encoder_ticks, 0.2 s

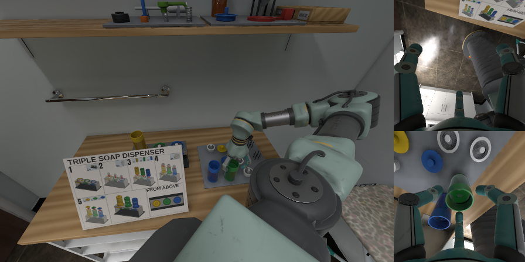R joints 83 104 -110 127 -128 79 42, 223 -494 118, 0 0 -100, -78 63 0, 71, tips 0 -44 147, 38 22 147, -38 22 147. L joints 123 33 -90 100 -105 128 -65, 430 141 483, 0 0 -100, 0 -100 0, 142, tips 0 82 147, 71 -41 147, -71 -41 147. Torso joints 468. Base. Head -50 41. Camera 79 -66 692, 48 -57 -66, -76 -65 0
2988,3230,795,3492,588,2950,2528,71,0,-44,147,38,22,147,-38,22,147,3442,2419,1025,3187,854,3499,1313,142,0,82,147,71,-41,147,-71,-41,147,468,0,0,2048,1483,2518

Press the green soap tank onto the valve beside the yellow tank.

2980,3217,769,3480,581,2912,2551,72,0,-44,147,38,22,147,-38,22,147,3442,2419,1026,3187,854,3499,1313,142,0,82,147,71,-41,147,-71,-41,147,468,0,0,2048,1484,2518
